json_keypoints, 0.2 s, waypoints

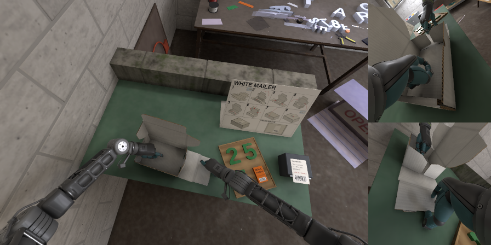R 324 -144 860, 12 10 -99, 74 65 16, 25, tips 15 18 107, 17 74 108, 6 44 74, -10 40 66. L 422 161 871, 0 -1 -100, -8 100 -1, 0, tips 33 -78 95, 28 -108 122, 5 -40 64, -10 -38 59. Base. Head -5 66. Camera 220 -6 1738, 41 -4 -91, -9 -100 0
{"right": {"points": [309.6, -156.4, 978.8, 307.3, -159.1, 856.8, 340.9, -129.5, 863.9], "thumb": [15.2, 18.4, 106.6], "index": [16.6, 73.9, 107.8], "middle": [6.3, 43.7, 74.2], "ring": [-10.2, 40.4, 66.4]}, "left": {"points": [421.8, 162.3, 990.7, 420.7, 170.6, 870.6, 422.3, 150.7, 870.9], "thumb": [32.9, -77.7, 94.7], "index": [27.9, -107.6, 122.2], "middle": [5.3, -39.8, 64.3], "ring": [-9.9, -37.8, 58.8]}, "base": [0.0, 0.0, 0.000], "head": [-0.088, 1.151]}

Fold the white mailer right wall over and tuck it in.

{"right": {"points": [309.8, -152.1, 989.4, 309.3, -152.5, 867.6, 340.0, -125.6, 874.5], "thumb": [19.3, 22.7, 105.3], "index": [16.6, 73.6, 107.0], "middle": [6.3, 43.7, 74.5], "ring": [-10.2, 40.4, 66.5]}, "left": {"points": [418.5, 162.8, 978.6, 417.1, 177.4, 859.1, 418.8, 157.5, 858.3], "thumb": [32.7, -78.3, 94.2], "index": [25.0, -94.0, 126.2], "middle": [5.3, -39.8, 64.2], "ring": [-10.0, -37.8, 59.1]}, "base": [-0.1, -0.2, -0.001]}
